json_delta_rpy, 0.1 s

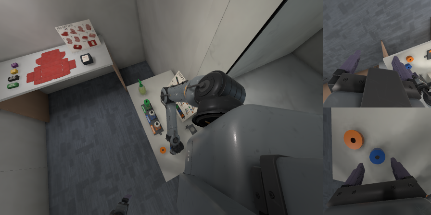R 74 -130 87, 0 0 -100, -41 -91 0, 76. L 315 235 314, 0 0 -100, 0 -100 0, 94. Base. Head -80 66. Camera 170 -58 1072, 7 -40 -91, -98 -18 0

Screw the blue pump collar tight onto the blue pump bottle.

{"right": {"position": {"x": 0.4, "y": 0.1, "z": -4.5}}}
